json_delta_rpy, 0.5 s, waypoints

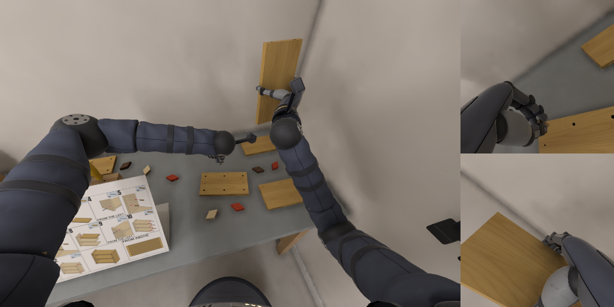R 647 -142 439, 91 42 0, 42 -91 0, 96, tips 14 -10 121, 21 119 116, 3 120 116, -13 119 114, -28 112 97. L 569 43 159, 0 0 -100, -94 -33 0, 0, tips 16 -41 125, 24 -56 126, 6 -52 125, -10 -40 64, -21 -40 58. Base. Head 0 47. Camera 131 0 673, 68 0 -73, 0 -100 0

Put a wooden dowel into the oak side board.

{"right": {"position": {"x": -0.4, "y": -0.2, "z": 1.6}, "rotation": {"roll": -0.1, "pitch": 0.1, "yaw": 0.2}, "thumb": {"thumb_x": 1.6, "thumb_y": 24.7, "thumb_z": 3.2}, "index": {"index_x": 0.1, "index_y": -12.0, "index_z": 4.7}, "middle": {"middle_x": 1.6, "middle_y": -5.2, "middle_z": 1.2}, "ring": {"ring_x": 0.8, "ring_y": -6.4, "ring_z": 2.5}, "little": {"little_x": -0.1, "little_y": 1.0, "little_z": -0.8}}, "left": {"position": {"x": 20.5, "y": -89.4, "z": -80.4}, "rotation": {"roll": -0.1, "pitch": -0.3, "yaw": 0.0}, "thumb": {"thumb_x": -0.1, "thumb_y": -1.8, "thumb_z": -0.4}, "index": {"index_x": -0.8, "index_y": 1.8, "index_z": -1.0}, "middle": {"middle_x": 0.0, "middle_y": 1.4, "middle_z": 0.3}, "ring": {"ring_x": 0.0, "ring_y": 0.0, "ring_z": 0.3}, "little": {"little_x": 0.3, "little_y": -0.1, "little_z": 0.0}}, "base": {"forward": -0.1, "left": 0.0, "turn_left": 0.0}, "head": {"pan": -0.1, "tilt": 0.0}}
